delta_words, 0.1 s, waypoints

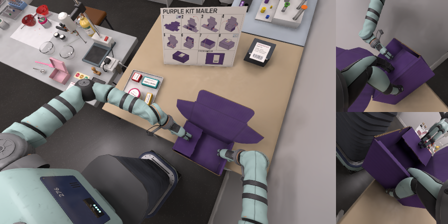R 178 806 28, 15 98 -8, -86 17 49, 6, tips 12 36 103, 17 55 104, 4 54 105. L -28 737 126, 14 99 -7, -89 16 42, 48, tips 13 -12 104, 18 -70 105, 4 -75 105. Base. Camera 1623, -12 94 32, 99 13 0

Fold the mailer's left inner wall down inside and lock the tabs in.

R right 2 down 16 near 2 tipaway 0 close 6t501513495i500499499m500492498 L right 10 down 15 away 5 tipaway 1 cw 2 tipleft 3 close 10t500496500i499506500m500507500 B500500500
